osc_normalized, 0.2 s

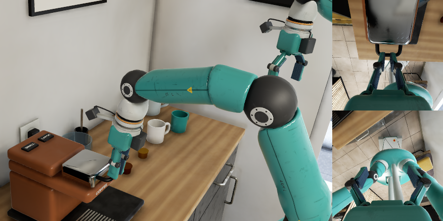R 297 50 1338, 0 0 -100, 0 -100 0, 96. L 439 446 1117, 14 7 -99, 44 -90 0, 13. Camera -210 886 1659, 68 -60 -43, -62 -78 11

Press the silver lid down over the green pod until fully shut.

[0.000, 0.000, 0.000, 0.000, 0.000, 0.000, -1.00, 0.000, 0.000, -0.006, 0.000, 0.000, 0.000, 0.73]
